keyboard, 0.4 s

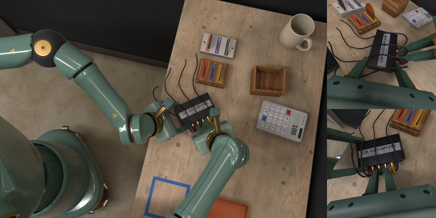R 118 910 150, -20 87 45, 90 -2 43, 16. L 49 910 187, 64 71 31, 43 1 -90, 70. Camera 946, 0 97 22, 100 1 0

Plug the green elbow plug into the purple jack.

R> d5 r18 s9 x4 L> a1 r1 z13
